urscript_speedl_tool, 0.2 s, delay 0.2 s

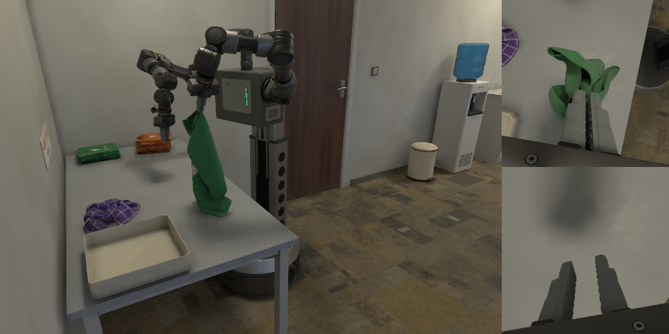R -441 461 1622, -9 100 1, 43 3 90, 22. L -206 252 1317, -26 90 36, 88 6 48, 3. Base. Camera 1454, -1 36 93, 100 2 0

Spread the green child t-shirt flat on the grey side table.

speedl(in_tool([0.000, 0.000, 0.000, 0.00, 0.00, 0.00]), a=5) # right
rq_move(204) # right
speedl(in_tool([0.154, 0.005, -0.049, 0.01, 0.34, -0.02]), a=5) # left
rq_move(255) # left
set_base([0.000, 0.000, 0.00])
